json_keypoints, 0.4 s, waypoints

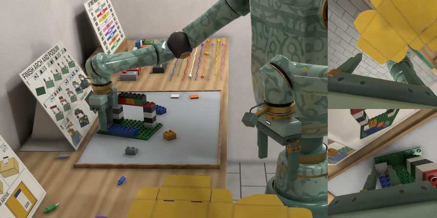R 538 -375 40, -1 0 -100, -71 -70 1, 31. L 318 320 168, 0 0 -100, -1 -100 0, 110. Base. Camera 905 1207 736, -32 -87 -37, -93 36 -6
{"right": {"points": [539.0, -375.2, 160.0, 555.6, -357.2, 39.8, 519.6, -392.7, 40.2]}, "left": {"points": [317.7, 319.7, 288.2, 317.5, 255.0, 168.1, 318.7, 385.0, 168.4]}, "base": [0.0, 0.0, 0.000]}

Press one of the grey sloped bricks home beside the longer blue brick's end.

{"right": {"points": [538.4, -375.2, 148.6, 543.9, -368.0, 28.6, 529.7, -382.0, 28.7]}, "left": {"points": [317.8, 319.7, 288.1, 317.6, 255.1, 167.9, 318.9, 385.1, 168.3]}}
